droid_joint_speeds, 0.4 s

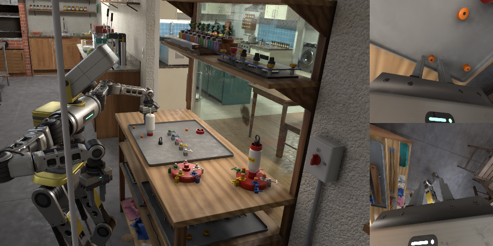R joints 101 93 -97 130 -88 94 -113, 297 -362 101, 0 0 -100, -50 -87 0, 37. L joints 87 107 -98 76 -87 80 -77, 216 675 33, -1 0 -100, -72 -69 0, 31. Torso joints 418. Base. Camera 736 -1314 796, -12 93 -35, 99 15 5

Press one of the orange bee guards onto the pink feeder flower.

[0.00, 0.00, 0.00, 0.00, 0.00, 0.00, 0.00, 0.67, -0.03, -0.02, -0.08, -0.02, 0.04, -0.10, -0.01, 0.72, 0.000, 0.000, 0.000, 0.000]
